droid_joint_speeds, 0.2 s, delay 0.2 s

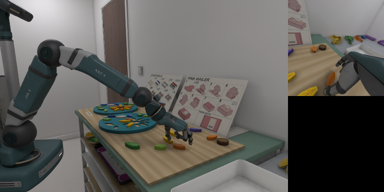R joints 1 22 101 14 38, 685 18 52, 20 37 -91, 86 -51 -2, 50, tips 15 2 124, 15 91 126, 7 43 74. Torso joints 482. Base. Camera 551 -696 362, -1 98 -17, 100 0 -3

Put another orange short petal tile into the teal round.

[0.00, 0.07, 0.06, -0.14, 0.00, 0.55, 0.000, 0.000, 0.000, 0.000, 0.000, 0.000, 0.000, 0.000, 0.000, 0.000, 0.000, 0.000, 0.00]
